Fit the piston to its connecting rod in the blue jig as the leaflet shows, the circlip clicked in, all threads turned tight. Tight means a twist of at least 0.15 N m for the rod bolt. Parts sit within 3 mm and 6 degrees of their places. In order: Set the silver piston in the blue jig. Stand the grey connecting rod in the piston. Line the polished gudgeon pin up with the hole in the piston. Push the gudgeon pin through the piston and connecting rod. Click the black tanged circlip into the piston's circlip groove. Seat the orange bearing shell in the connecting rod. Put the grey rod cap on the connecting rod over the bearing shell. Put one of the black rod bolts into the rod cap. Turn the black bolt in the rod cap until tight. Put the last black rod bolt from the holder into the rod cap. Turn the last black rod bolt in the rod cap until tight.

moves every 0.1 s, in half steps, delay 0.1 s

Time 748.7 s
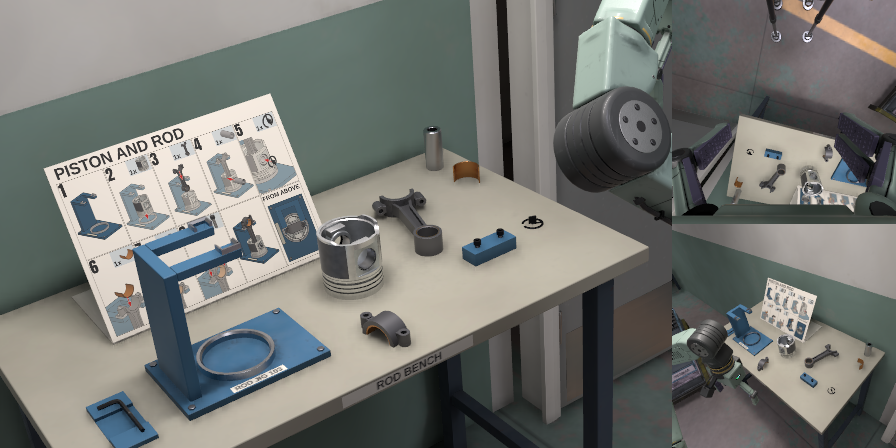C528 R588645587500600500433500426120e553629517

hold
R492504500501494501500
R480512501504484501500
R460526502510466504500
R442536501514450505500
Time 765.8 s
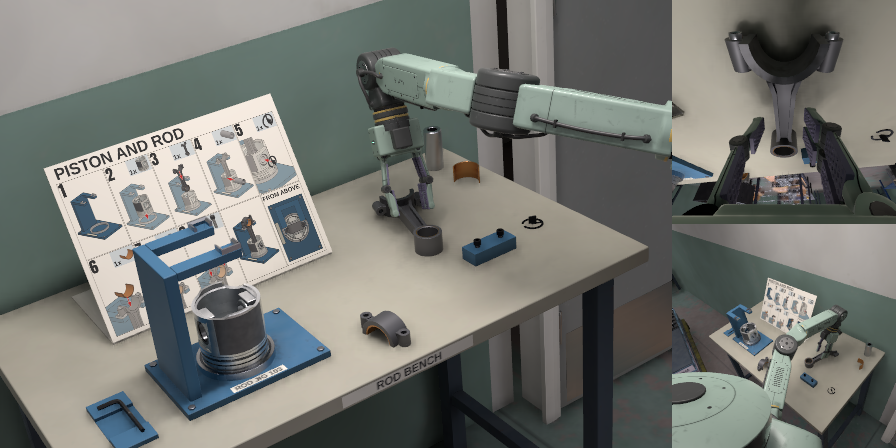C528 R501730685512591459596500528050e539663633

R497518500
R500508500
R500502500
hold
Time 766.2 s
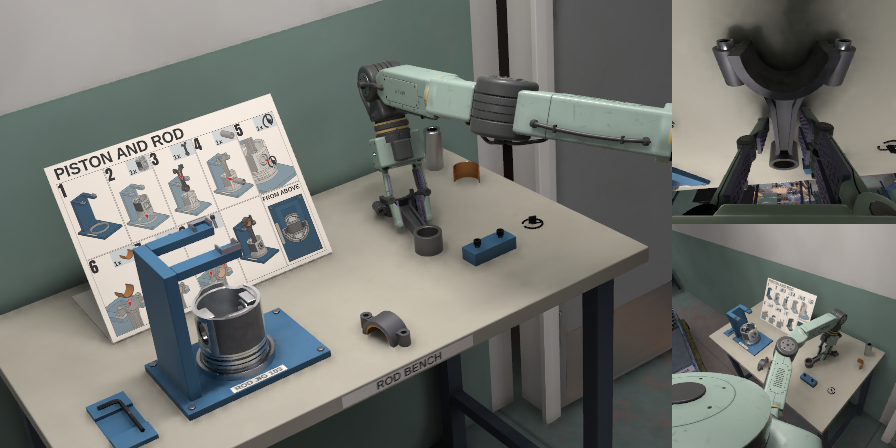C528 R501734685512591459596500528034e538665633

hold
R500478500
R499452499500498503500
R491422486498492511500
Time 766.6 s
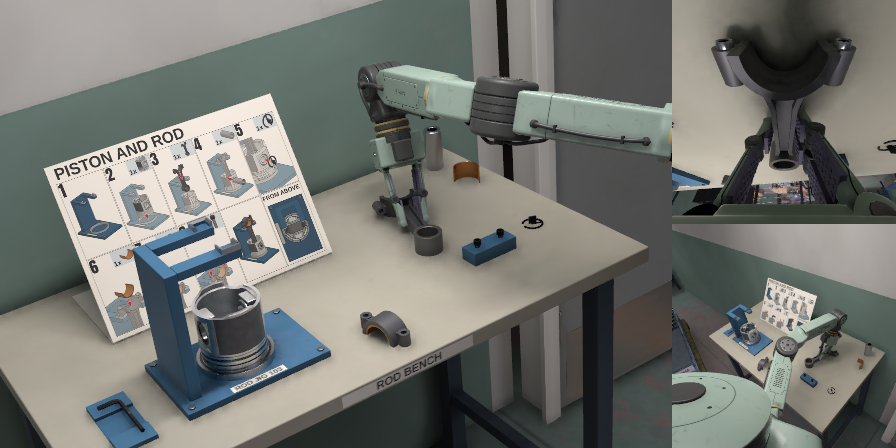C528 R501734685512591459596500528024e538665633

R483400471497484521500
R468398446494470536500
R457406428493460548500
R451420417495456555500
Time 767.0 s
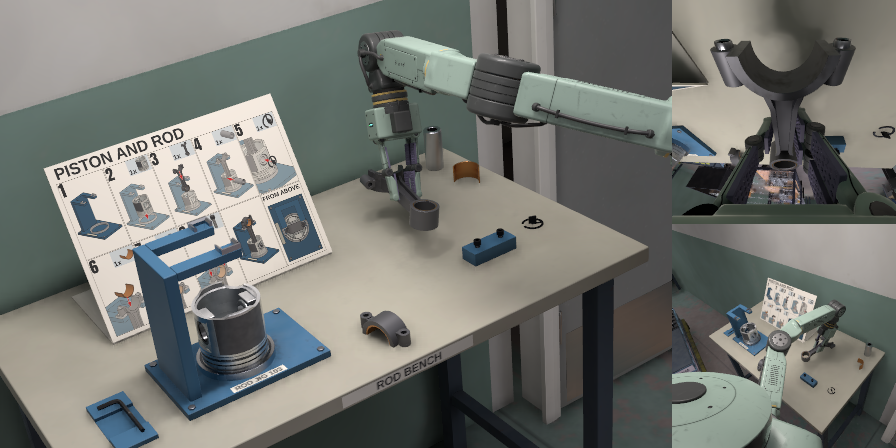C528 R497717679503591458591515539024e538652625

R451428414498454561500
R454438414502454559500
R451442411504454561500e510458422
R451444411508456559500e502484415
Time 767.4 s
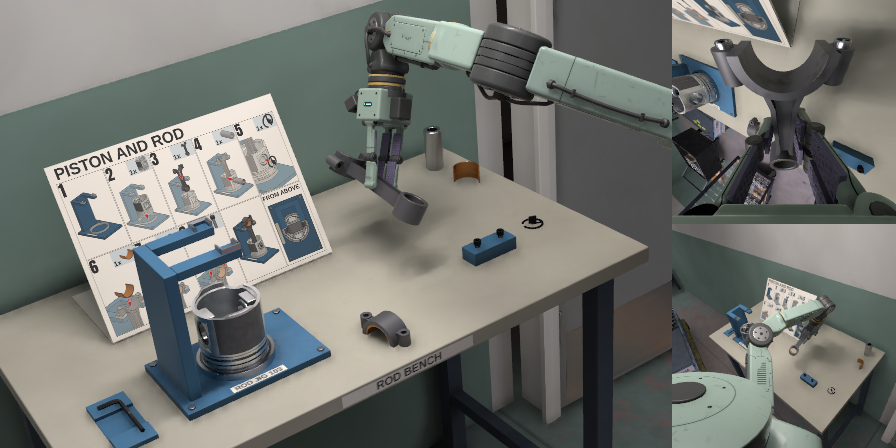C528 R487703662479587455560548564024e540637609

R448450412512458560500e499498412
R445452409514460562500e504502414
R447456410517462562500e504512416
R444458407521462563500e508510418
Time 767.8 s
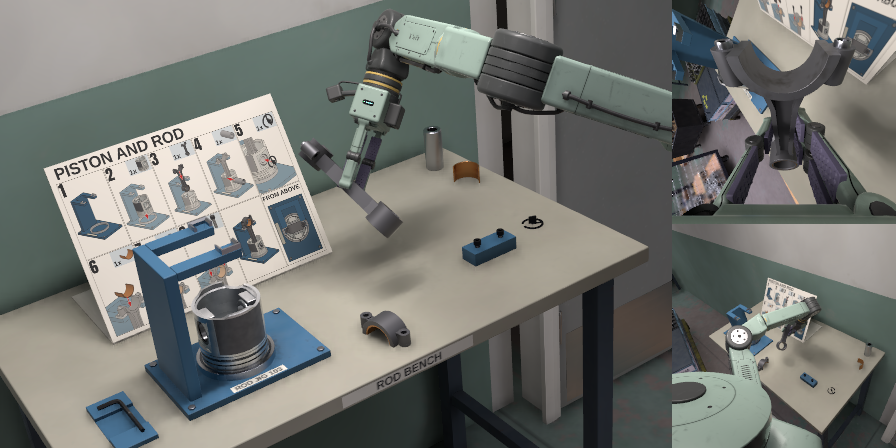C528 R476693643457577453514557581024e540635591

R441458405522466561500e508520418
R434458401527468563500e512522416
R429462400529470562500e517518423
R427464402528474558500e519512436
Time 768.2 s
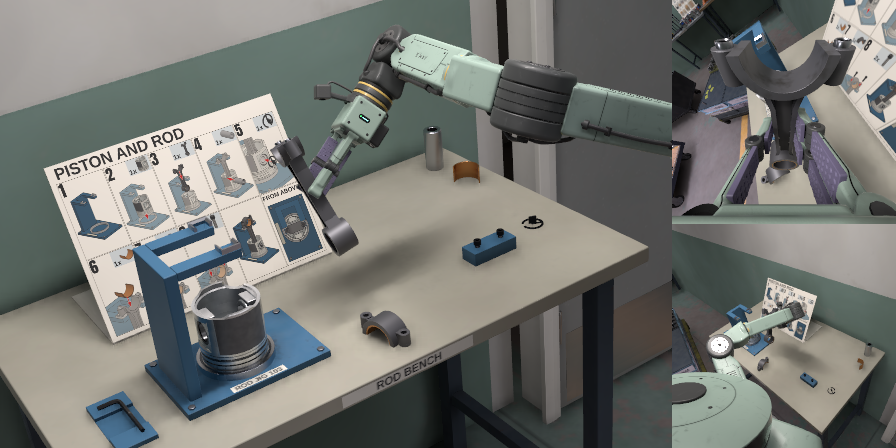C528 R463686623437561452469538587024e542639572

R422468404526478554500e517516443
R424476417520486540500e511518459
R431486433512492525500e503522476
R436494452505496513500e497516494
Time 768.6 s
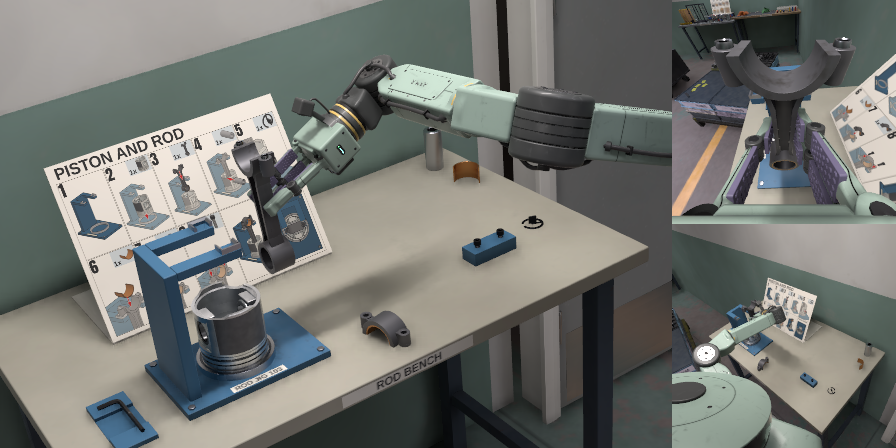C528 R447680604425546451448505585024e545643560

R439498460
R446500467
R455500472
R475496485
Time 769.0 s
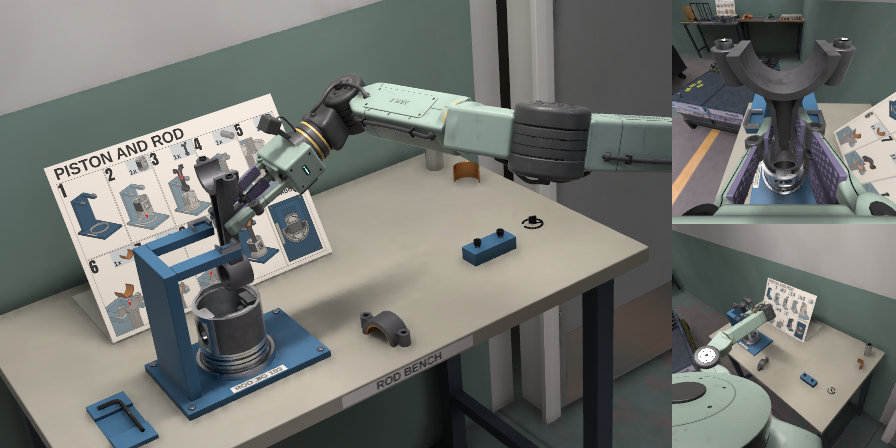C528 R434681594424543451445500584024e544647560

R493494499
hold
hold
hold
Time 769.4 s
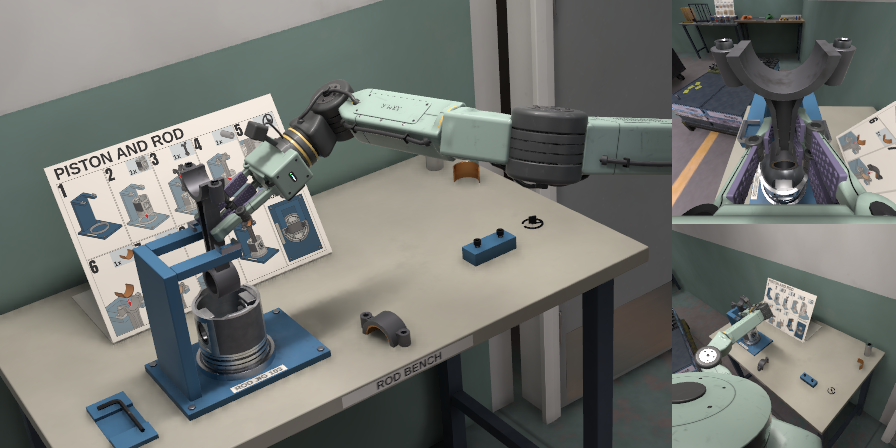C528 R430681592424543451446500584024e543648561

hold
hold
R501492501
hold
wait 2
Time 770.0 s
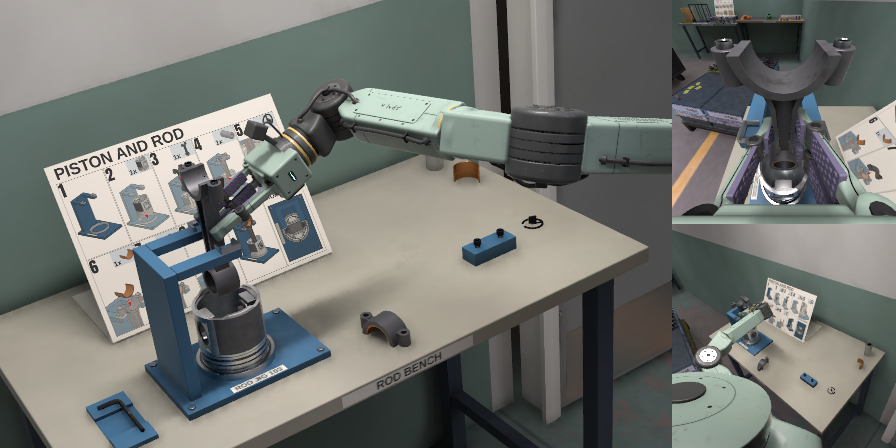C528 R430681592424543451446500584024e543648561

R506502500497502503500
R506512500497504503500
R504528498
R503538500
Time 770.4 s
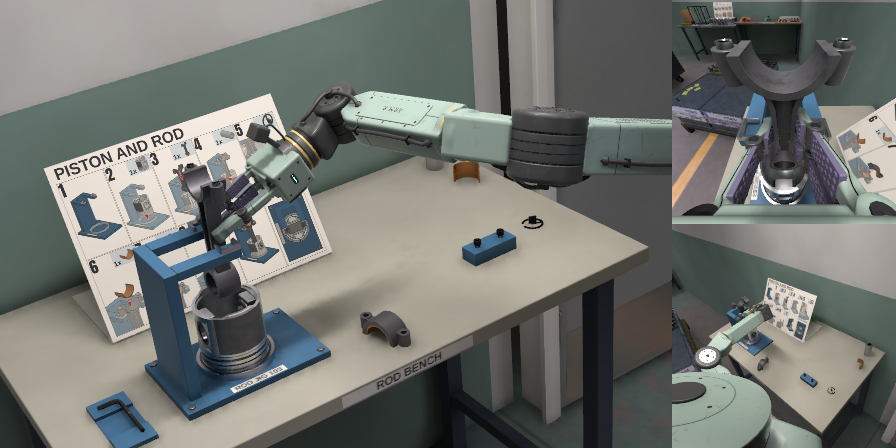C528 R431682592423542451447501585024e543648560

R503546500500500500500
R501542501
R503536500
R503528500
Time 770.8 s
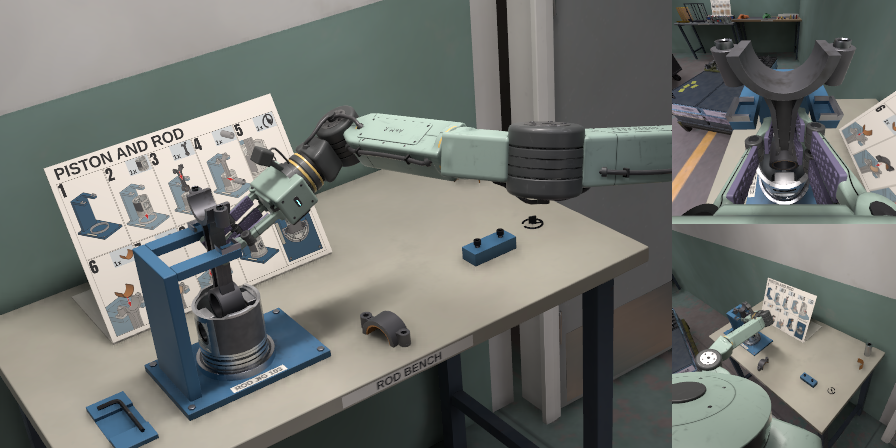C528 R431692592423542452447501585024e542653559

R503520500
R501514501
R501510501
R503510500
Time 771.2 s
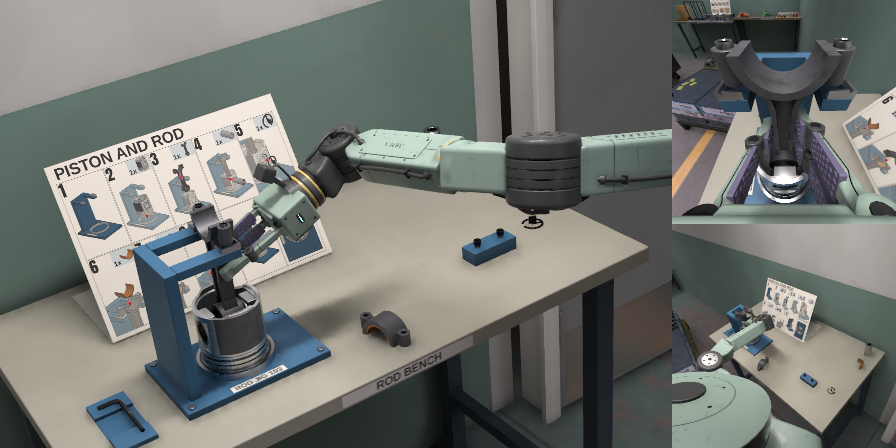C528 R431698592423542452448501585024e541656559

R503506500
hold
hold
R503500500
R500498500
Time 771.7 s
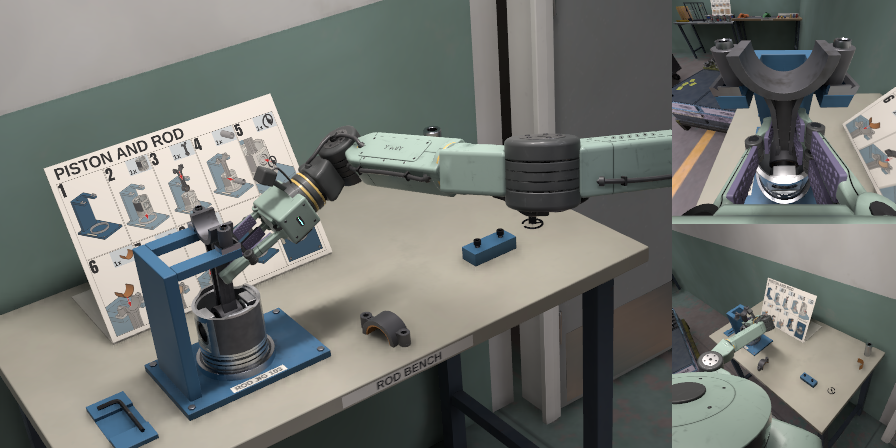C528 R431699592423542452447501585024e541657559

R500500500
R503504500
R503500500
hold
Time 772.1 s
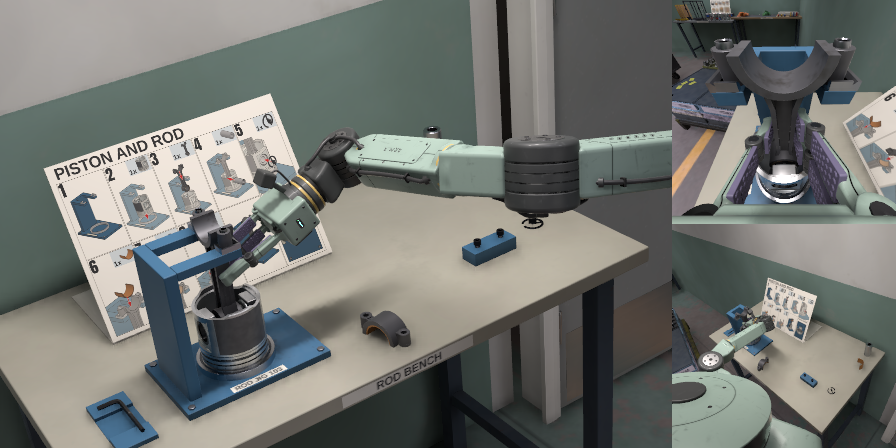C528 R431700592423543452447501585024e541657559

hold
R500500500500500500521
R500498500
hold
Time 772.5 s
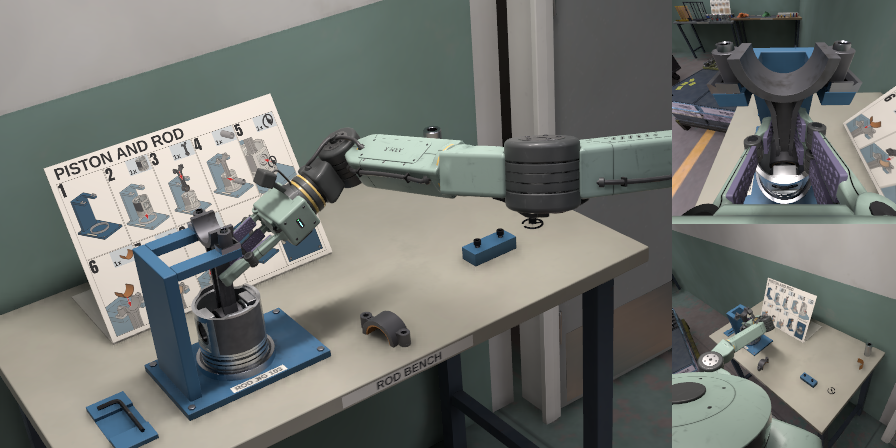C528 R431699592423542452448501585029e541657559

hold
hold
hold
hold
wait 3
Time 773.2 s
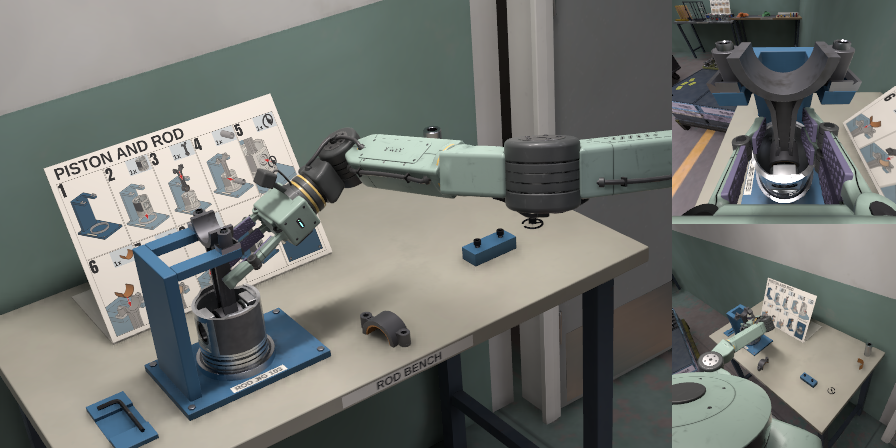C528 R431700592423542452448501585045e541657559

R501502499
hold
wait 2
R519494512
R539486525
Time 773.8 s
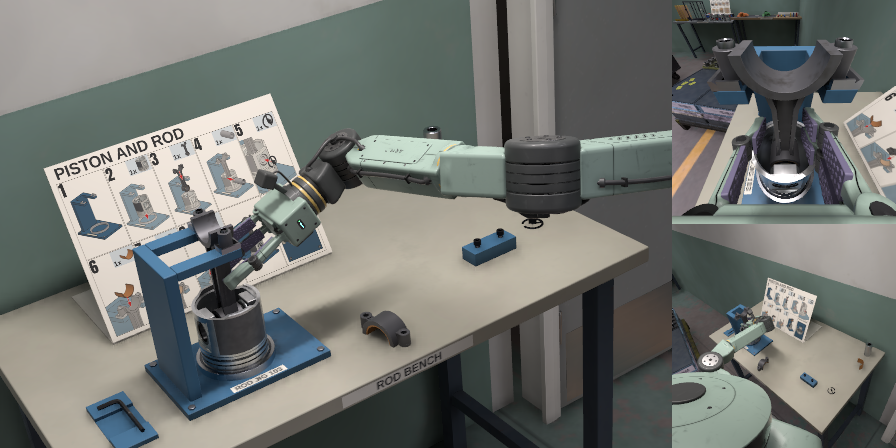C528 R431700592423542452448501585045e541657559

R555478537501500499500
R561478546504498496513e506472503
R568480568511496491500
R572486588522494485500
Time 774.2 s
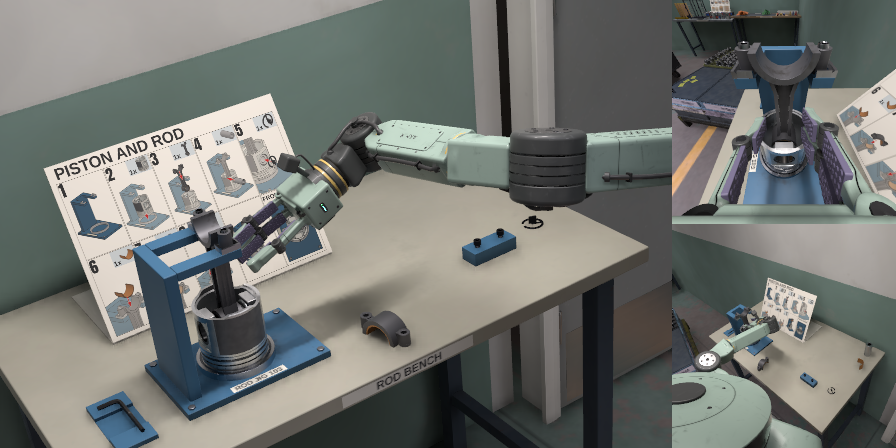C528 R441696599423544453448500585045e543653558

R572492605530492479500
R573494616536492473500
R569498620538490470500
R566500618540488469500
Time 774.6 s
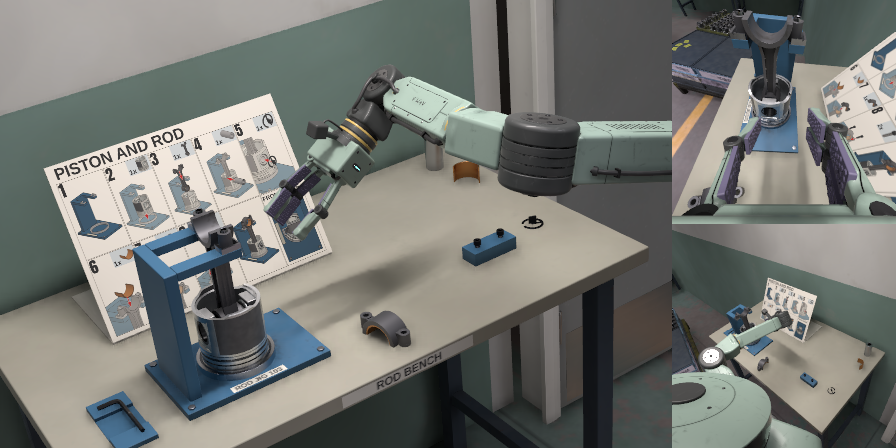C528 R456694619432562460444491582058e540652564

R564500622540486466500
R563500623540486466500e477510572
R562502625538484464500e485492576
R560502621534484466500e488494576
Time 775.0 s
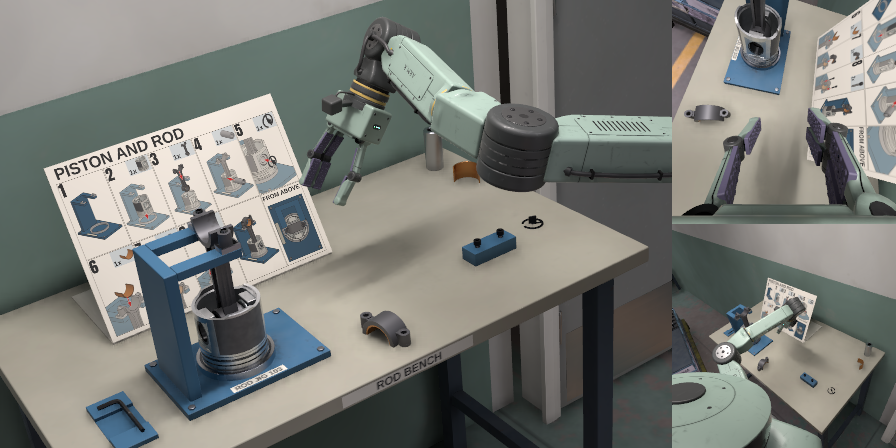C528 R470694644453585476433484573058e535655577

R559502622534484466500
R559506625534484466500
R555506624530484468500
R556508622527486468500
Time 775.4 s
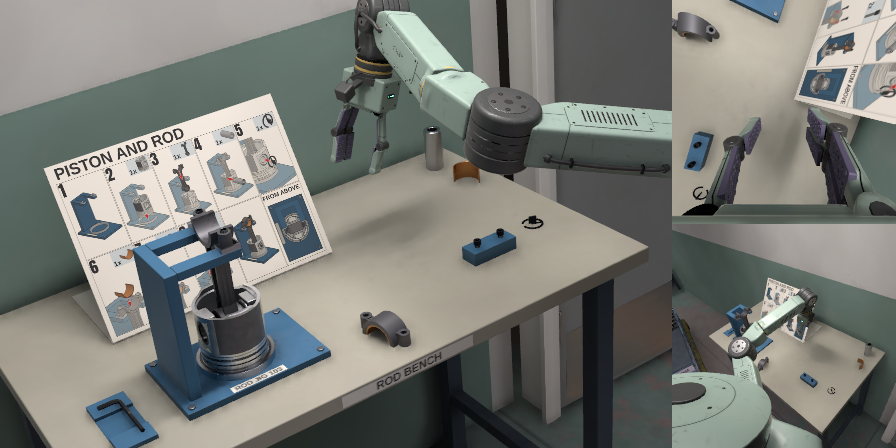C528 R481695667474596491423485562058e533656594

R556510625526488469500
R553512622523488472500
R553512625519488477500
R555516624515490481500
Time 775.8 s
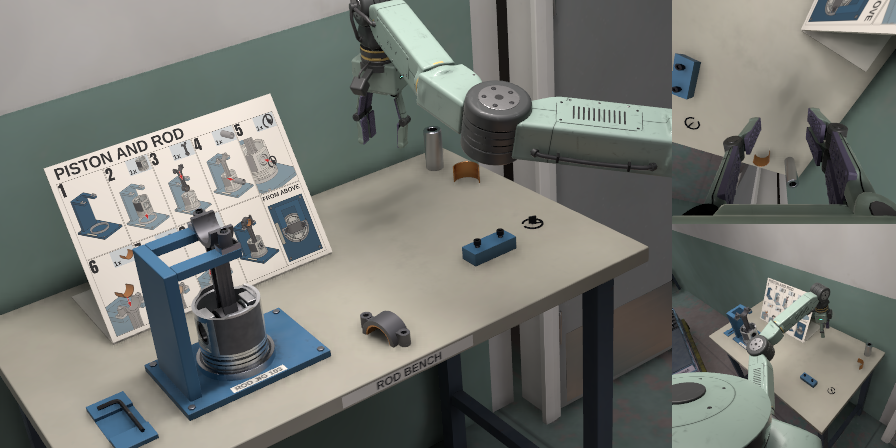C528 R492696692497600508414493551058e533661611

R552520618511494488500
R552524621507498493500
R549528618
R549534615
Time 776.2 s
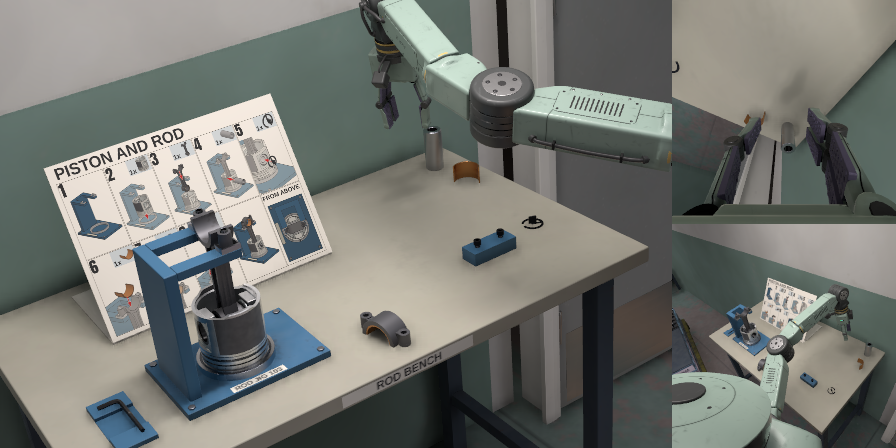C528 R505701721510598518411501546058e538663632

R542538599
R533538579
R521530554
R514520535
